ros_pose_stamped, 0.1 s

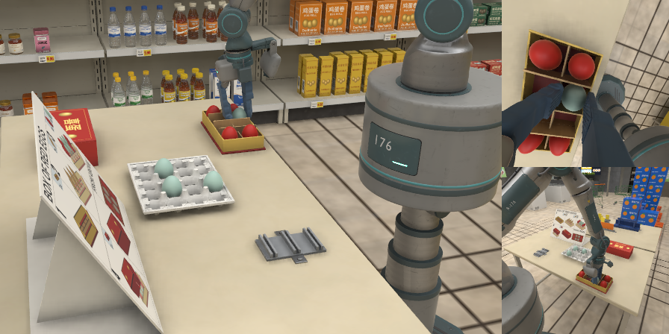R 268 -397 51, -12 5 -99, -91 38 13, 38. Base. Camera 1330 829 673, -60 -67 -43, -76 65 2
pose: {position: {x: 0.2681, y: -0.3973, z: 0.0515}, orientation: {x: 0.553, y: -0.831, z: -0.056, w: 0.037}}
gripper: {position: 0.0377}
base: {forward: 0.0000, left: 0.0000, turn_left: 0.000}

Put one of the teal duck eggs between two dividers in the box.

pose: {position: {x: 0.2683, y: -0.3972, z: 0.0509}, orientation: {x: 0.553, y: -0.831, z: -0.055, w: 0.037}}
gripper: {position: 0.0527}
